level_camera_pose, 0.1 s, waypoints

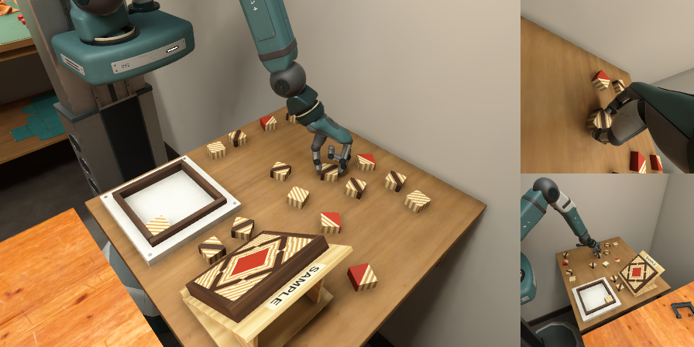R 167 549 636, -3 98 -21, 99 0 -14, 20, tips 15 22 125, 15 71 126, 7 44 65. Base. Camera 575, 0 67 75, 100 0 0
R542637409497598479599500486020t500500500i500500500m500500500 B500500500

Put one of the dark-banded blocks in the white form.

R542638409502594465600500504006t500508499i501492499m500500501
